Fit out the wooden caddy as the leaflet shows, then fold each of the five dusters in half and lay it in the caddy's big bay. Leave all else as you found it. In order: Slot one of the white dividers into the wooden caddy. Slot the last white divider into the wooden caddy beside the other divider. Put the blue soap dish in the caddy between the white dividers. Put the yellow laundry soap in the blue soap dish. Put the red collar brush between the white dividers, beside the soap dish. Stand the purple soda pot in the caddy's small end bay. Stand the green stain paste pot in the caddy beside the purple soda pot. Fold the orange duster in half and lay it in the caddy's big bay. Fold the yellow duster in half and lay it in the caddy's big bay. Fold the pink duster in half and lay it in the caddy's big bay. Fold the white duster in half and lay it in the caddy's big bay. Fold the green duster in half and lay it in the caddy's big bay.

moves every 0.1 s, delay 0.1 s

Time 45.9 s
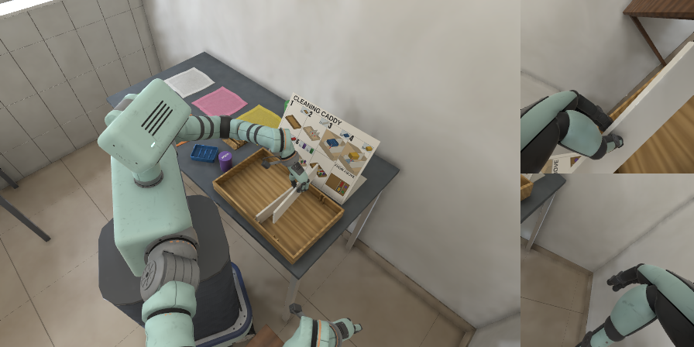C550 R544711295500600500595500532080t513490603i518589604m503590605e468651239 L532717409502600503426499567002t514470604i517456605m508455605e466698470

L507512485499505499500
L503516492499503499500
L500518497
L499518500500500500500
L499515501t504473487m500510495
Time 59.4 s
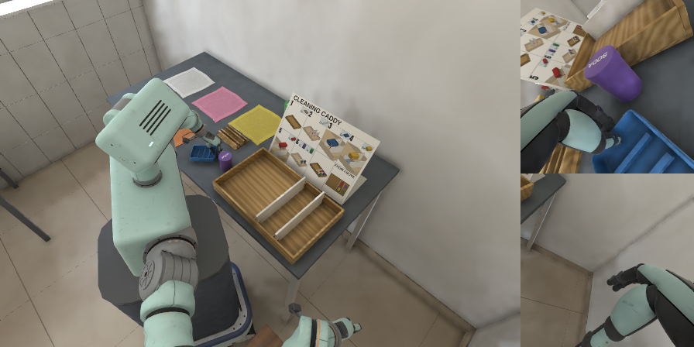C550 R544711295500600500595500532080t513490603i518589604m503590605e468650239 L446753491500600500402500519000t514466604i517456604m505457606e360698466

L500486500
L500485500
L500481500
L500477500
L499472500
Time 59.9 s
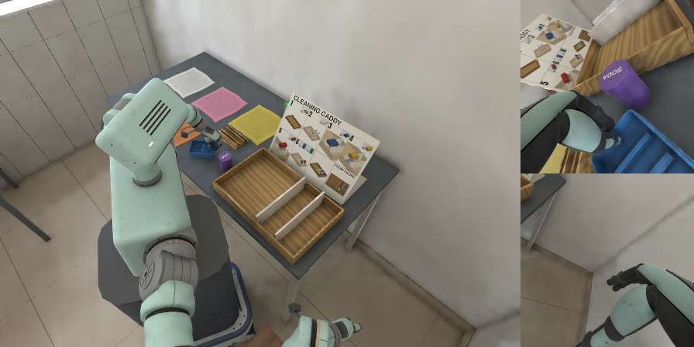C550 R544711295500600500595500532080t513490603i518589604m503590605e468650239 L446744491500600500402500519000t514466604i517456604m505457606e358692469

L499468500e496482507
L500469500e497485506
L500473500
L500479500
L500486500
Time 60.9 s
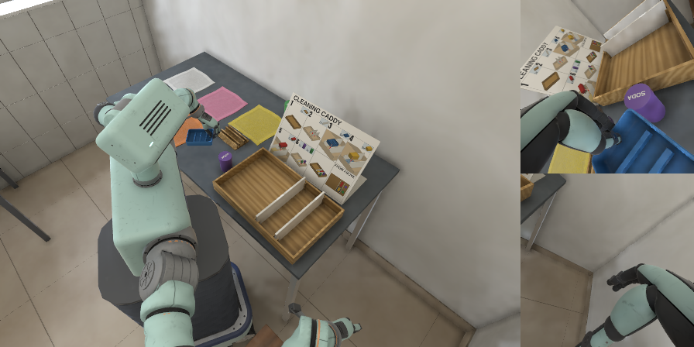C550 R544711295500600500595500532080t513490603i518589604m503590605e468651239 L447727490500600500402500518000t514466604i517456604m504458606e356682473

L515497490500497500500
L521497486500495500500
L527497481500494500500
L532496478500493500500e523505519
L535495476500492500500e530508521
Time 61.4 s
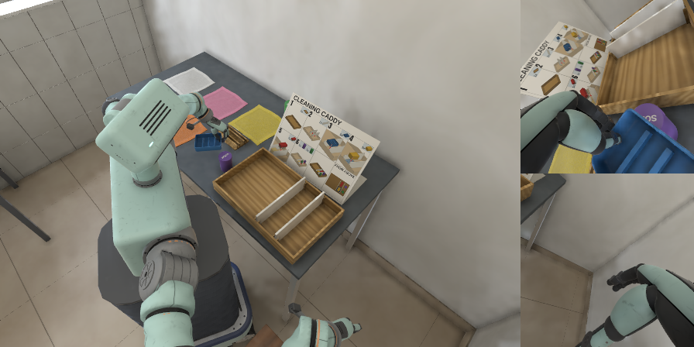C550 R544711295500600500595500532080t513490603i518589604m503590605e468651239 L460726481500600500400499508000t514466604i517456604m504458606e364683481

L537495474500492499500
L537496473500491499500
L537496473500491500500
L536495472500491500500e553519516
L535496471499491499500
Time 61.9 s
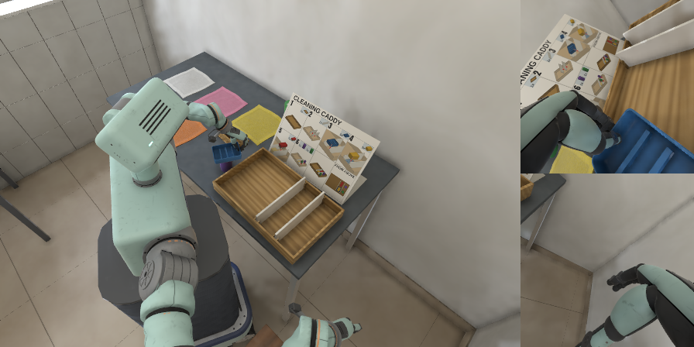C550 R544711295500600500595500532080t513490603i518589604m503590605e468650239 L480725466499600501400499491000t514466604i517456604m504458605e389689492

L535496469499491499500t501472486i499516492m500511494
L534496468500491500500
L532497467500491500500e562526490
L530498466500491500500t501472485i498514493e560525482
L529498465500490500500e558521478
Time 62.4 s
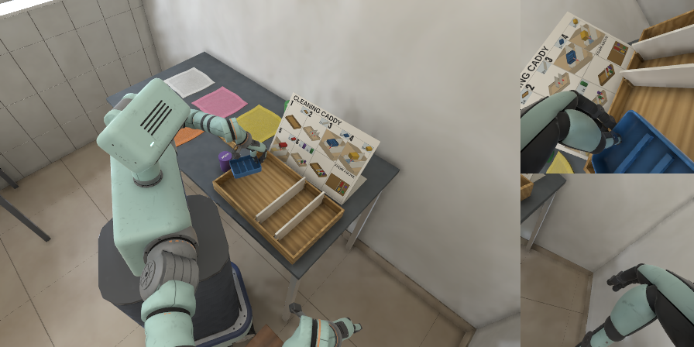C550 R544711295500600500595500532080t513490603i518589604m503590605e468651239 L499725448499600501404499474000t513466604i518456605m504457606e423703489

L528498465500490500500e556517473
L526499464500490500500i501518491
L525500463500490500500i502520490
L525500462501490500500
L524500463501490501500t500473485i500518491m501510494
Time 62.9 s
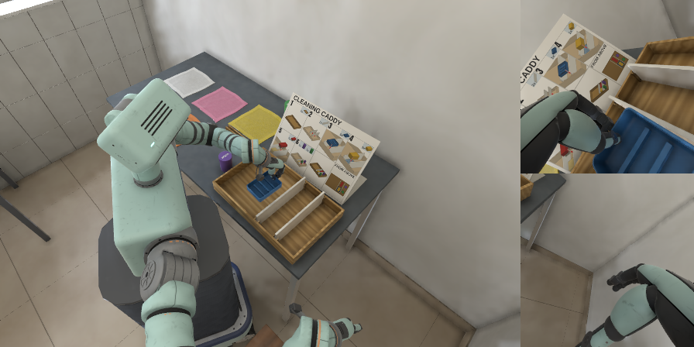C550 R544711295500600500595500532080t513490603i518589604m503590605e468651239 L514725428498600501411498455000t513466604i517456605m504458606e451711470

L522500466500491501500i499516491
L519500469500492500500
L515503476500493499500t501472485i499515492m503507496
L510508484500495499500i498513494
L505512491500497500500
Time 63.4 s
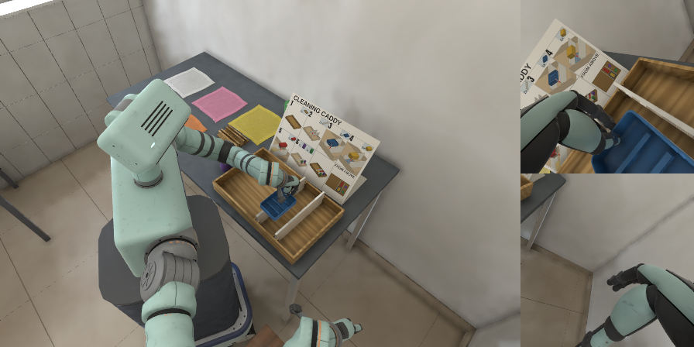C550 R544711295500600500595500532080t513490603i518589604m503590605e468651239 L525728412496600502418498443000t513466604i518456604m504457606e464712452

L502515497i499514493m501512493
L500514500
L498510501
L498504501t501473486i500518491m502509496
hold
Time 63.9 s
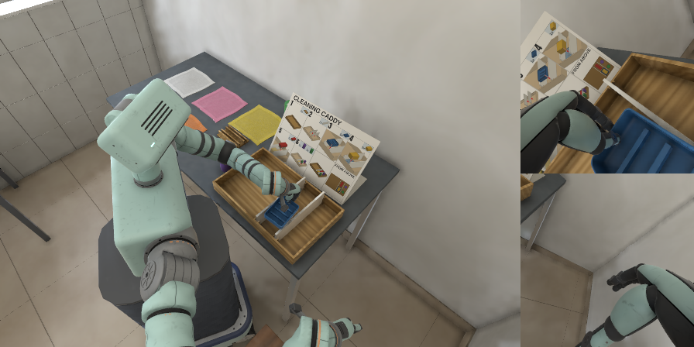C550 R544711295500600500595500532080t513490603i518589604m503590605e468651239 L525735411496600502419498442000t512466604i516455605m501458605e464712453

hold
Li499516492
hold
Li498514493m503509495
L498499501
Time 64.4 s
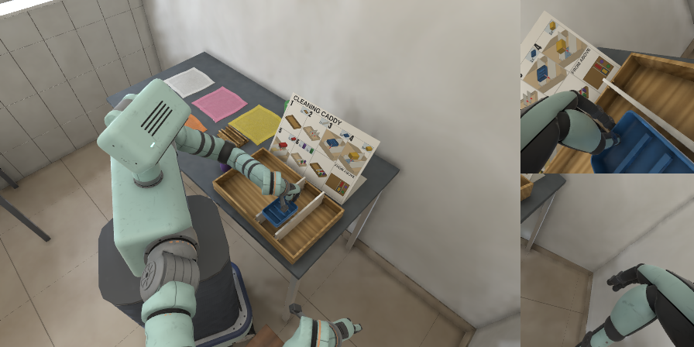C550 R544711295500600500595500532080t513490603i518589604m503590605e468651239 L525735411496600502419498442000t512466604i519456605m501457606e464712453

Li498513494
L498498500t501472485i495507496m502512493
Li494504498m502514492
hold
L499498501500499500500t503474486i497512494m499516490
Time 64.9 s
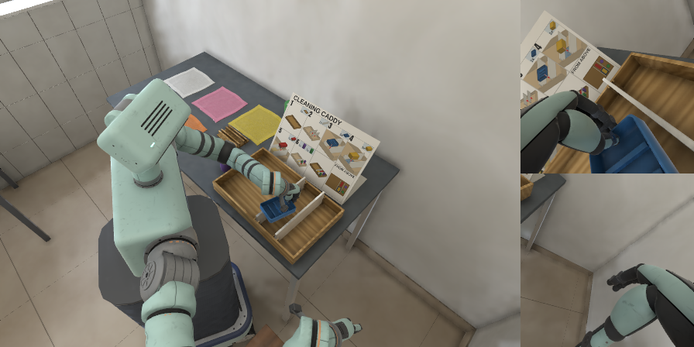C550 R544711295500600500595500532080t513490603i518589604m503590605e468651239 L525735411496600502419498442000t511465604i518454605m504455607e464712453

L499496501500498500500t503475487i498517492m500516491
L499495500500497500500i499518491m501515492
L499497500500496500500
L499499500501494500500e501503490
L499499500501493501500
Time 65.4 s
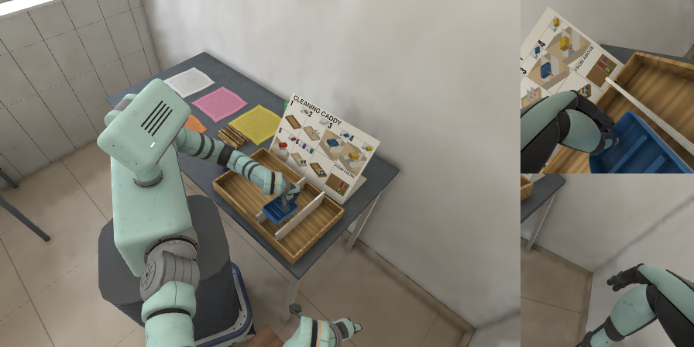C550 R544711295500600500595500532080t513490603i518589604m503590605e468651239 L525734411496600502423498436000t511465604i518455605m503456606e463714449

L499498499501493501500
L499499499501493500500
L500498498501494499500e494512475
L500498498501494500500e485519458
L498500500501493501500e484517456
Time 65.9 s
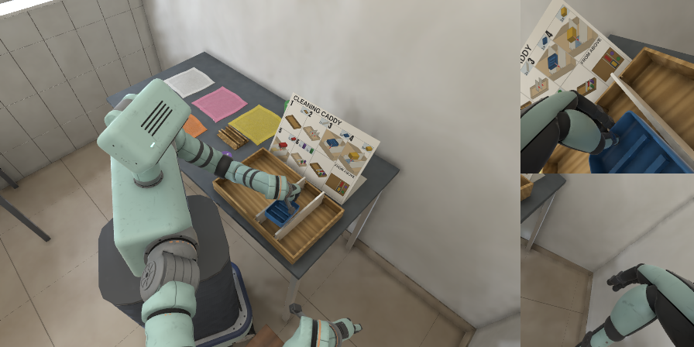C550 R544711295500600500595500532080t513490603i518589604m503590605e468651239 L526734410494600503432498427000t511465604i518455605m503456606e460721434

L497500501501493501500
L498500501502494500500
L499499501501495500500
hold
L499498500501499500500t504474487i499516492
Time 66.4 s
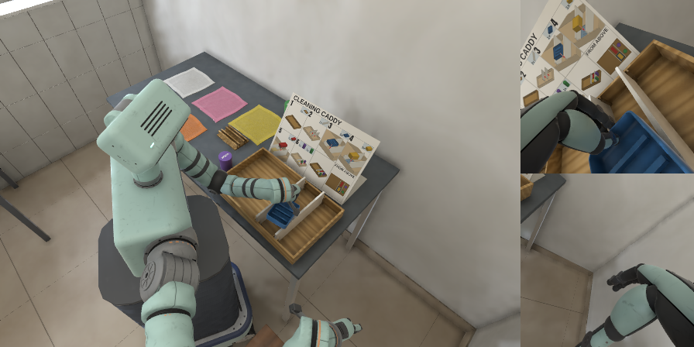C550 R544711295500600500595500532080t513490603i518589604m503590605e468651239 L525734410492600503440498420000t511465604i518455605m503456606e457723425

hold
hold
Li500518491m502513492
hold
L498499501500502499500
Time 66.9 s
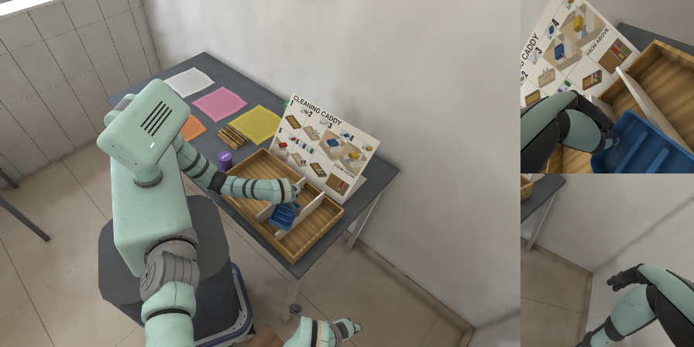C550 R544711295500600500595500532080t513490603i518589604m503590605e468651239 L525734410492600504440499420000t512466604i517455605m502458606e457723425

L498499501500503499500i499516492m502510494e502499512
L498499501500503499500
L498499500500504498500
L498499501500504498500t502473486i498513494m499516490
L498498501500504498500m498517489
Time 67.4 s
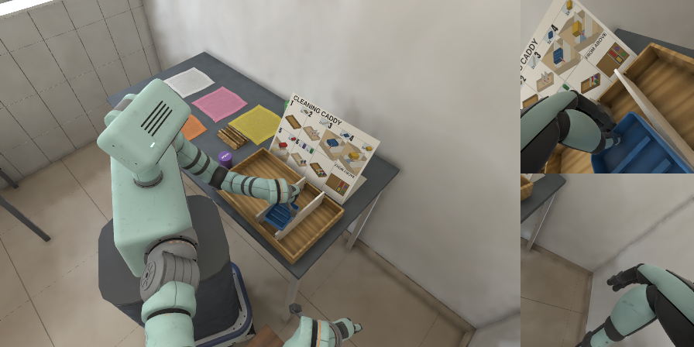C550 R544711295500600500595500532080t513490603i518589604m503590605e468651239 L525734410496600505435501424000t513466604i519456604m506457606e458723431

L499498500500504499500
L499499500500504499500t503472486i497512494m501513492
L498499501500504498500m501511493
L498499501501504498500
L498499500501504498500i498514493m501512493
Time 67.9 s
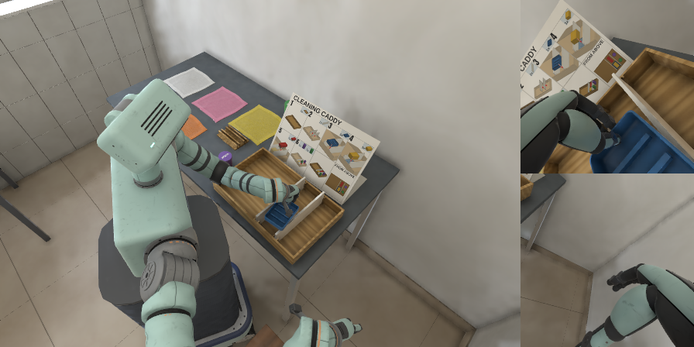C550 R544711295500600500595500532080t513490603i518589604m503590605e468651239 L525735410499600507429504430000t513466604i519455605m505457606e458722437

L498499501500504498500t503473486i498515493m500515491
L498499501500504499500i499516492
L498499500500504499500i501519490m500514491
L498499500500504498500m501511493
L498499501501503498500i499517491
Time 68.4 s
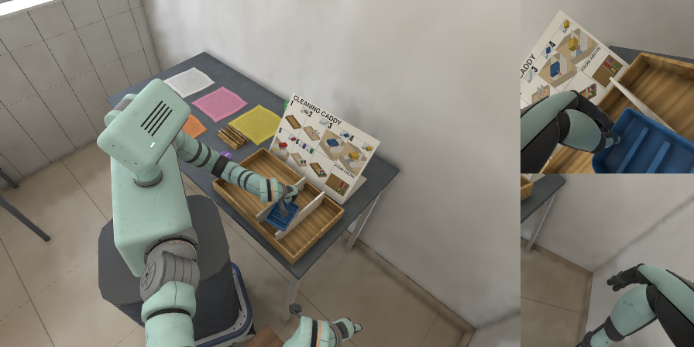C550 R544711295500600500595500532080t513490603i518589604m503590605e468651239 L525735410503600507424507436000t514466604i518455605m503458605e458720443

L499499501501503499500i498515493
L499498501500503499500m502510494
L498498500500503499500
L498499501500502499500i496514494m502509495
L499499501
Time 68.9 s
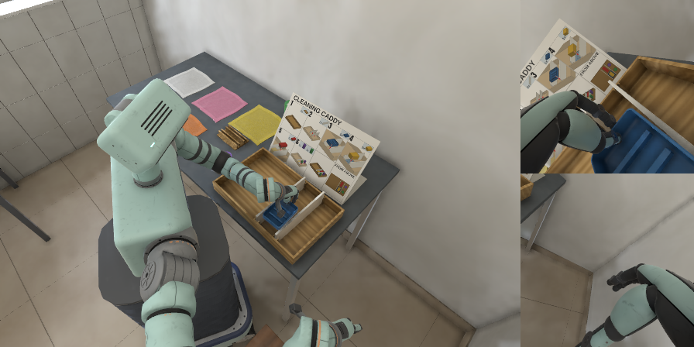C550 R544711295500600500595500532080t513490603i518589604m503590605e468651239 L524735410506600508421509440000t514466604i520455605m501458605e458719447

hold
hold
L499499501500501500500
Le502495507
L498499502499502499500
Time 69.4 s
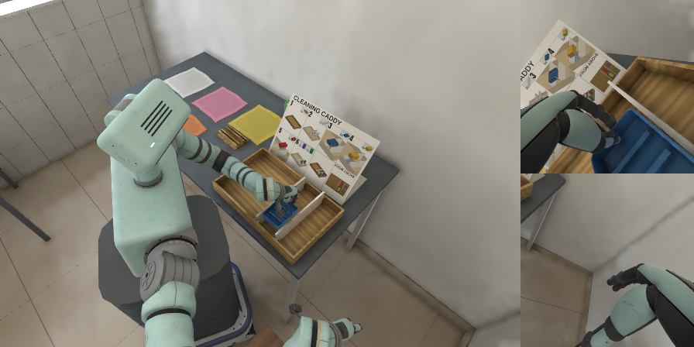C550 R544711295500600500595500532080t513490603i518589604m503590605e468651239 L525735410506600508420509440000t514466604i521455605m501458606e459718448

L499499502499503499500
hold
L499499502499502500500t500473486i496514493m503510494
L499501501499502500500
L499504501500502500500i496515492m503511494
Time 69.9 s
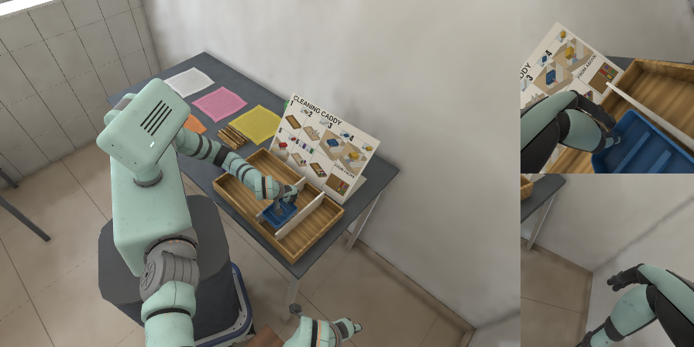C550 R544711295500600500595500532080t513490603i518589604m503590605e468650239 L525736411507600506418509444000t513465604i518455605m502457606e459716452

L498507502t501474486i498517491m502511493
L498508501
L499509500499500500500i497515493m502512493
L499509501i497515492m500513492
L499508501
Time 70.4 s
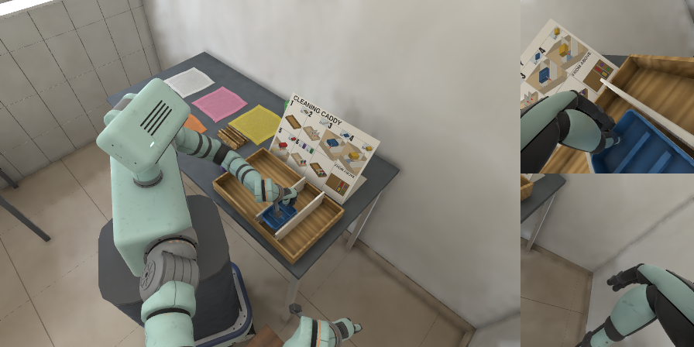C550 R544711295500600500595500532080t513490603i518589604m503590605e468650239 L525741411507600506417509445000t513466604i518455605m503458605e458715455

L499508501i499517491m501511493
L499508500i497514493m501512493
L498506500
L498502501i499516492
L499500501i500517491
